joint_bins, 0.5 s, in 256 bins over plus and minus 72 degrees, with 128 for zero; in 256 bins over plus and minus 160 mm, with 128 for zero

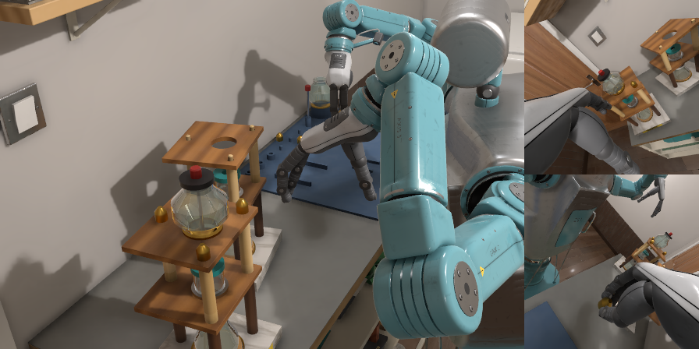R joints 102 84 -67 120 128 -84 -41, 356 -292 269, 0 0 -100, 11 99 0, 10, tips 15 33 124, 25 59 126, 6 57 125. L joints 123 64 -48 130 105 -116 68, 341 269 401, 0 0 -100, -100 0 0, 96, tips 15 12 123, 21 -106 124, 4 -106 125. Torso joints 248. Base. Camera 280 1045 878, 17 -85 -50, -98 -17 -6

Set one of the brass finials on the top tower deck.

141 90 121 100 112 130 152 0 128 128 128 128 128 128 128 128 128 128 128 128 128 128 128 128 255 128 128 128 128 128 128 128 128 128 127 128 128 128
